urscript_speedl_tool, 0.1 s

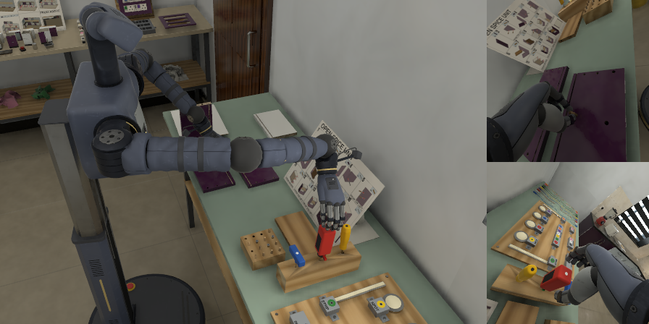R 276 976 944, -5 99 -12, 19 -11 -98, 68, tips 15 6 124, 21 88 125, 4 89 125, -13 89 122, -27 91 109. L -106 1181 1472, 0 100 -1, -87 0 49, 0, tips 15 -35 124, 16 -55 126, 6 -44 73, -10 -40 65, -21 -39 58. Base. Camera 2086, 0 63 78, 100 -1 0

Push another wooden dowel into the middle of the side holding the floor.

speedl(in_tool([0.000, 0.000, 0.000, 0.00, 0.00, 0.00]), a=5) # right
rq_move(75) # right
set_thumb([0.000, 0.000, 0.000]) # right
set_index([0.000, 0.000, 0.000]) # right
set_middle([0.000, 0.000, 0.000]) # right
set_ring([0.000, 0.000, 0.000]) # right
set_little([0.000, 0.000, 0.000]) # right
speedl(in_tool([0.000, 0.000, 0.000, 0.00, 0.00, 0.00]), a=5) # left
rq_move(255) # left
set_thumb([0.000, 0.000, 0.000]) # left
set_index([0.000, 0.000, 0.000]) # left
set_middle([0.000, 0.000, 0.000]) # left
set_ring([0.000, 0.000, 0.000]) # left
set_little([0.000, 0.000, 0.000]) # left
set_base([0.000, 0.000, 0.00])
